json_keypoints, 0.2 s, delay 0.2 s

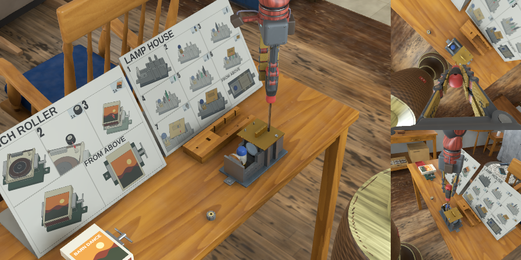R 493 -32 300, 1 -1 -100, 78 -62 1, 31. Base. Camera -282 883 1206, 56 -49 -67, -68 -73 -4
{"arm": {"points": [492.3, -31.1, 420.1, 473.3, -16.1, 299.8, 513.1, -47.7, 300.3]}, "base": [0.0, 0.0, 0.000]}

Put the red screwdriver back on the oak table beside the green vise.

{"arm": {"points": [482.9, 48.3, 419.8, 463.0, 43.7, 299.7, 503.8, 52.9, 299.9]}, "base": [0.0, 0.1, 0.000]}
